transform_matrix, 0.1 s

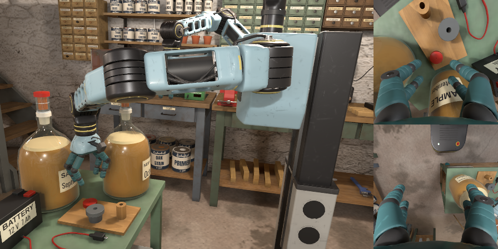R 379 -161 329, 0 0 -100, 0 100 0, 112, tips 19 -66 131, 19 66 131, -19 66 131, -19 -66 131. L 544 151 109, -1 0 -100, 49 87 0, 52, tips 19 34 131, 19 -35 131, -19 -34 131, -19 34 131. Base. Camera 123 810 487, 18 -95 -27, -98 -20 4
right matrix: -1.000 0.000 -0.001 0.379 0.000 1.000 0.000 -0.161 0.001 0.000 -1.000 0.329; gripper: 0.112; thumb: 0.019 -0.066 0.131; index: 0.019 0.066 0.131; middle: -0.019 0.066 0.131; ring: -0.019 -0.066 0.131
left matrix: -0.874 0.485 -0.012 0.544 0.485 0.874 0.002 0.151 0.012 -0.004 -1.000 0.109; gripper: 0.052; thumb: 0.019 0.034 0.131; index: 0.019 -0.035 0.131; middle: -0.019 -0.034 0.131; ring: -0.019 0.034 0.131
base: 0.000 0.000 0.000

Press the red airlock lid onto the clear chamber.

right matrix: -1.000 0.000 -0.002 0.379 0.000 1.000 0.001 -0.161 0.002 0.001 -1.000 0.329
left matrix: -0.874 0.486 -0.001 0.544 0.486 0.874 0.000 0.151 0.001 -0.001 -1.000 0.068
